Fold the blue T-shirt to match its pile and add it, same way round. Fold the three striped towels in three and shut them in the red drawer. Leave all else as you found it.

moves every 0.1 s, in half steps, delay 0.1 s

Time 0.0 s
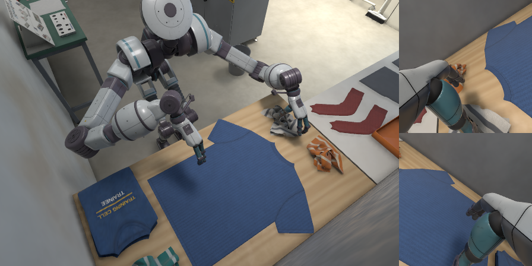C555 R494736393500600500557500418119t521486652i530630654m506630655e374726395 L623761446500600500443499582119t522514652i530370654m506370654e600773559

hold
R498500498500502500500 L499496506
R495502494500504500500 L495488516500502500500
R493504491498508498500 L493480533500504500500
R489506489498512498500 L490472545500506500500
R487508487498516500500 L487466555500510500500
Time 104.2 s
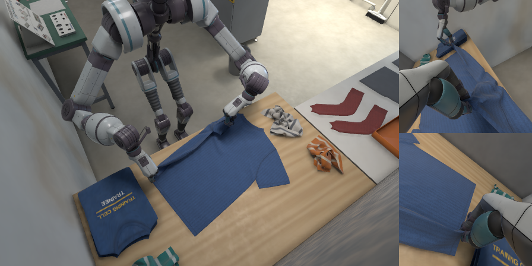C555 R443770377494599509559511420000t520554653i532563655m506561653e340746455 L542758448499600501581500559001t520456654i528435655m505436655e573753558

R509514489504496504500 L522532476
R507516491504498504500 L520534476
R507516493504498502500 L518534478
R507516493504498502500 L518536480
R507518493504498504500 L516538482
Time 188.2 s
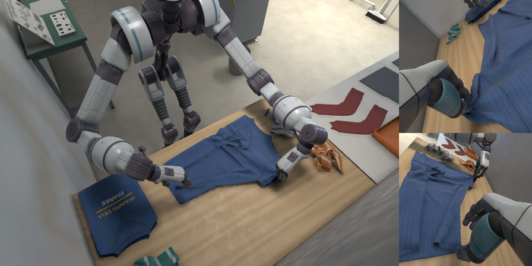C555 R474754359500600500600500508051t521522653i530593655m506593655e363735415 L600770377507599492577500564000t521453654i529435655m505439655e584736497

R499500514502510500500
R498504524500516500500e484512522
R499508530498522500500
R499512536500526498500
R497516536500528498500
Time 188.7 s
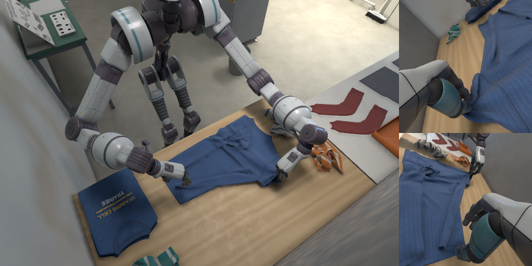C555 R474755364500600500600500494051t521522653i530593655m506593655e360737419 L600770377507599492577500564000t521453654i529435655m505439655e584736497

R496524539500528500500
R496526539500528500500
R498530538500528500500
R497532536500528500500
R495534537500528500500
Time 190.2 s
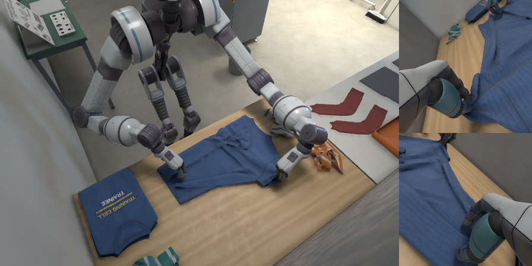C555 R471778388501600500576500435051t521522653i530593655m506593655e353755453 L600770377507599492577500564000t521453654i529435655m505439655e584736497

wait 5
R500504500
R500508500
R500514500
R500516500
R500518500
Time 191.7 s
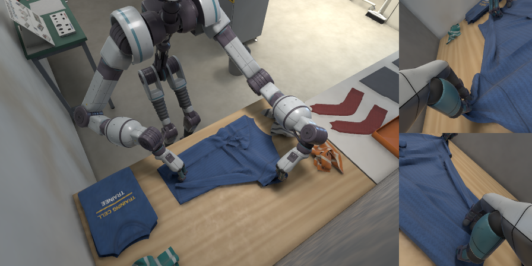C555 R471784388500600500576500435051t521523653i530593655m506593655e353756455 L600770377507599492577500564000t521453654i529435655m505439655e584736497

hold
Rt501500500 L500500500
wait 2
R496504498
R494504497
R489504493
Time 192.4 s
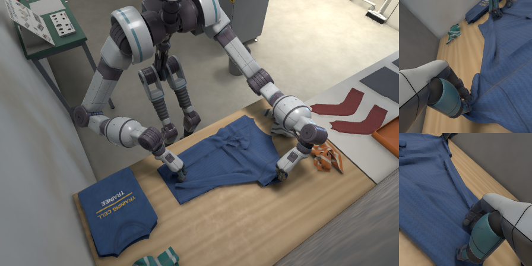C555 R471784388500600500576500435050t522523653i530593655m506593655e352756455 L600770377507599492577500564000t521453654i529435655m505439655e584736497

R487504491
R485504489
R483504488
R481504486
R481504486t498499501
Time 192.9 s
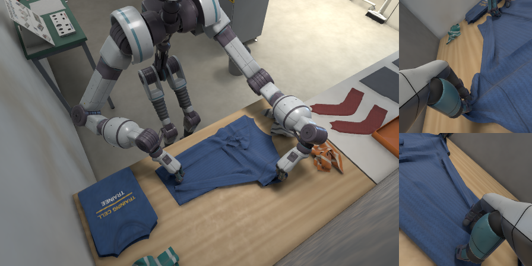C555 R468784385500600501576500435050t523523653i530593655m506593655e350754455 L600770377507599492577500564000t521453654i529435655m505439655e584736497

R481504486
R481504488t497499501
R481504488t497499500
R481504488
R483504488t497498500
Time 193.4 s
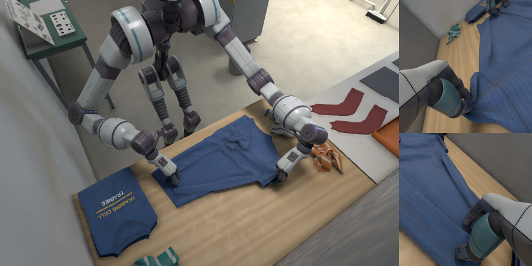C555 R463784382500600501576500435049t522524654i530593655m506593655e347752455 L600770377507599492577500564000t521453654i529435655m505439655e584736497

R485504487t497498500
R487504489
R489504493
Rt498498500
Rt498498499
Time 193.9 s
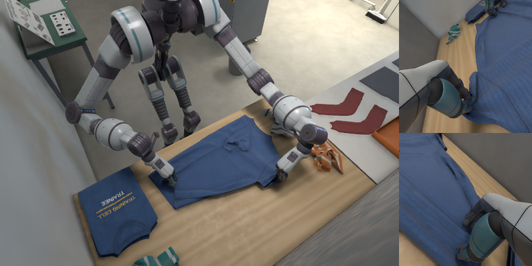C555 R460784380500600501576500435050t521523654i530593655m506593655e344750455 L600770377507599492577500564000t521453654i529435655m505439655e584736497

hold
hold
Rt498498500
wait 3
R500496500t499498501
R498486500
R498474498
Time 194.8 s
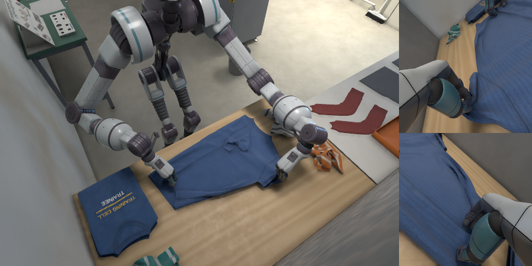C555 R460784380500600500576500435051t521523653i530593655m506593655e344749455 L600770377507599492577500564000t521453654i529435655m505439655e584736497

R500464496t501501500
R499456492t501502500
R501454488500496500500
R502456480500494500500t501501500e503486466
R501460472500494500500e507486463
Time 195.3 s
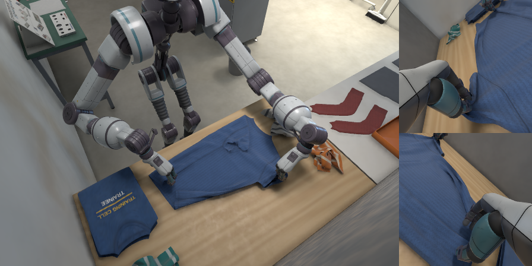C555 R460775379500600500576500436051t520522654i530593655m506593655e343746450 L600770377507599492577500564000t521453654i529435655m505439655e584736497

R503466466500494500500e508484461
R504470459500494500500e510482461
R504478461500494500500
R503482466500496500500
R501488472500498500500
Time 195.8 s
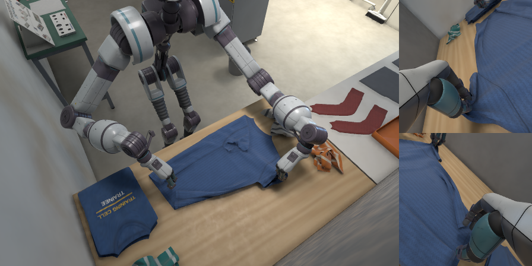C555 R461766370500600500581500441051t521522654i530593655m506593655e346742440 L600770377507599492577500564000t521453654i529435655m505439655e584736497

R502490480500498500500
R501496488
hold
hold
hold
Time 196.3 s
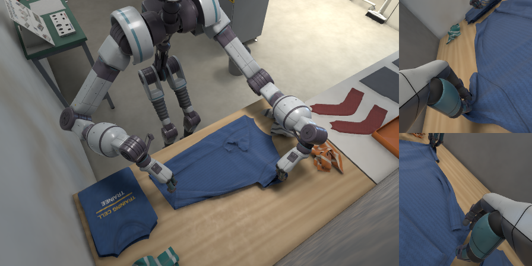C555 R461764365500600500581500442051t521522654i530593655m506593655e347741436 L600770377507599492577500564000t521453654i529435655m505439655e584736497

hold
hold
R513498507500496500500t500499500i500501500m500501500
R525494514500494500500
R538492521500490500500
R549490526500488500500
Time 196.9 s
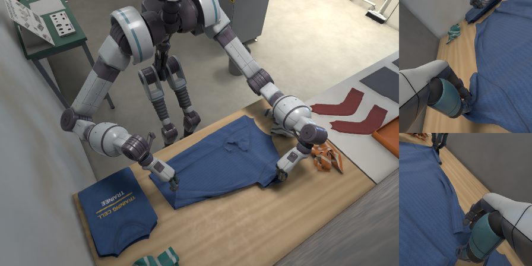C555 R464763367500600500583500444052t521522654i530594655m506594655e348741435 L600770377507599492577500564000t521453654i529435655m505439655e584736497

R559490531500486500500
R565488534500484500500
R568490536500484500500e552520475
R570492536502482498500
R570494538502482498500
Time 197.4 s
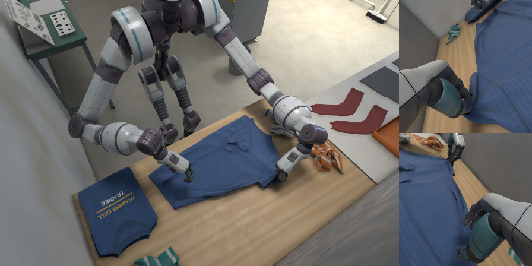C555 R481760375500600500590500456052t521522654i530594655m506594655e358744429 L600770377507599492577500564000t521453654i529435655m505439655e584736497

R568494536500484500500
R568494536500484500500
R568496536500482500500
R568496536500482498500
R568498536502482498500
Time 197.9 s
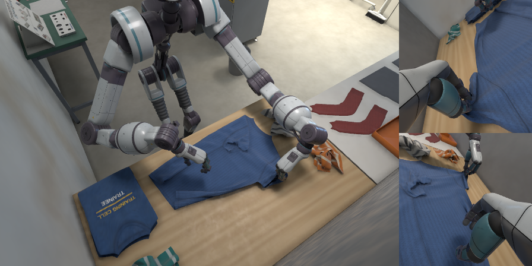C555 R499759385499600500596500472052t521522654i530594655m506594655e373749422 L600770377507599492577500564000t521453654i529435655m505439655e584736497

R568498536502482500500
R568500538500484500500e567520488
R568500538500484498500e568520492
R568500538500482500500e566514492
R568498536500482500500
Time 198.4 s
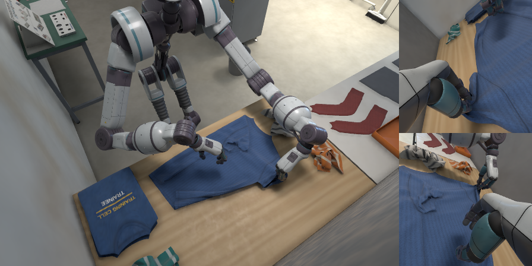C555 R517759395500600500599500487052t521522654i530594655m506594655e390753418 L600770377507599492577500564000t521453654i529435655m505439655e584736497

R568502538500480498500
R568508538500480498500
R568506536500480500500
R568508536500480500500
R568510536502480498500
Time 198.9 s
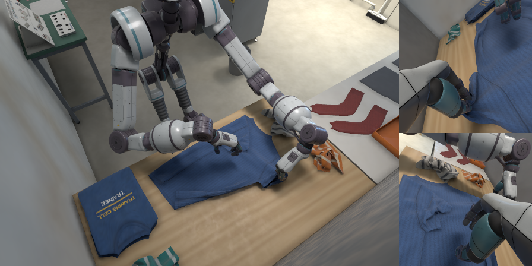C555 R535760405499600500600501505052t521522654i530594655m506594655e408754416 L600770377507599492577500564000t521453654i529435655m505439655e584736497

R568512536502480498500
R566516536500480500500
R564520536500480500500
R564522536500480498500
R562526536500478498500
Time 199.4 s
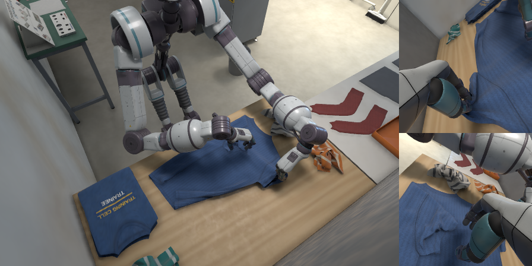C555 R552764414499600500597501524052t521522654i530594655m506594655e425755416 L600770377507599492577500564000t521453654i529435655m505439655e584736497

R557532535500476498500
R545542528500480500500
R530546519500486500500
R517542512500490498500
R509532507
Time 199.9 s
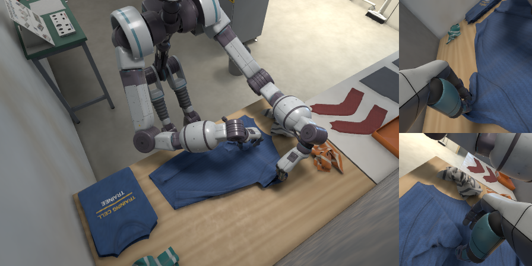C555 R564774422499600500592501540052t521522654i530594655m506594655e437755418 L600770377507599492577500564000t521453654i529435655m505439655e584736497

R502516502
R500506500500500500500
hold
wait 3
R500502500
R500508500
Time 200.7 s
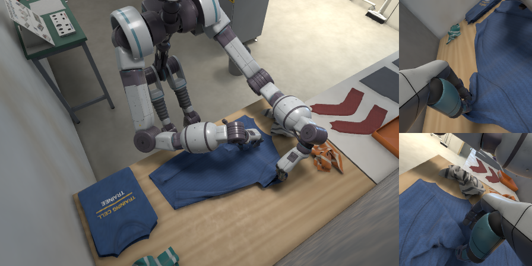C555 R565777422500600500591500542052t521522654i530594655m506594655e437756419 L600770377507599492577500564000t521453654i529435655m505439655e584736497

R500514500
R500518500
R500520500
R500520500
R500514500
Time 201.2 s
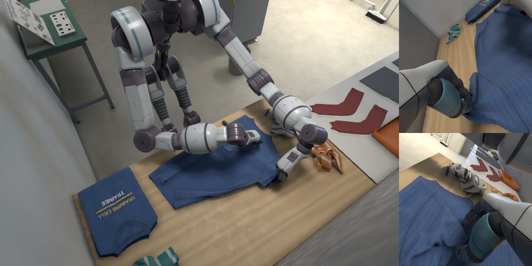C555 R565781422500600500591500541052t521522654i530594655m506594655e436757420 L600770377507599492577500564000t521453654i529435655m505439655e584736497

R500510500
R500506500
hold
hold
Rt500503500i500498500m500498500
Rt500506500i500495500m500495500
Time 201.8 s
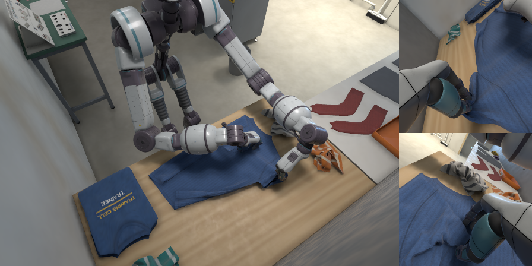C555 R565783422500600500591500542052t521522654i530594655m506594655e436758421 L600770377507599492577500564000t521453654i529435655m505439655e584736497

Ri500495500m500495500
Rt500505500i500495500m500495500
Rt500505500i500495500m500495500
Rt500505500i500495500m500495500
Rt500505500i500495500m500495500
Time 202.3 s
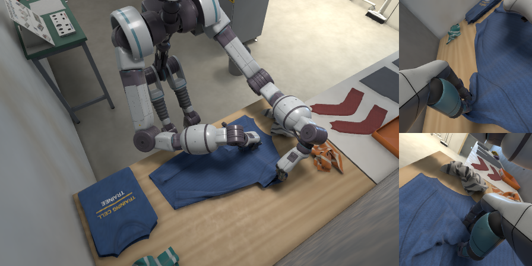C555 R565783422500600500591500542037t521529654i530586655m506586655e436758421 L600770377507599492577500564000t521453654i529435655m505439655e584736497

Rt500505500i500495500m500495500
Rt500505500i500495500m500495500
Rt500505500i500495500m500495500
Rt500506500i500495500m500495500
Rt500506500i500495500m500495500
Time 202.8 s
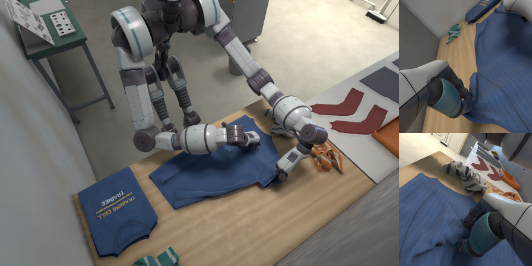C555 R565783422500600500591500542022t521537654i530579655m506579655e436758421 L600770377507599492577500564000t521453654i529435655m505439655e584736497

Rt500506500i500494500m500494500
Rt500506500i500494500m500494500
Rt500506500i500494500m500494500
Rt500506500i500494500m500494500
Rt500507500i500494500m500494500
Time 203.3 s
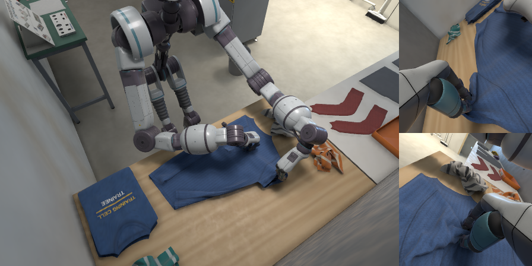C555 R565783422500600500591500542005t521545654i530571655m506570655e436758421 L600770377507599492577500564000t521453654i529435655m505439655e584736497

Rt500507499i500493499m500494499
Rt500509499i500491499m500494500
Rt501511497m500498499
Rt502522493i499485495m501495497
Rt503533487i499478491m501491495
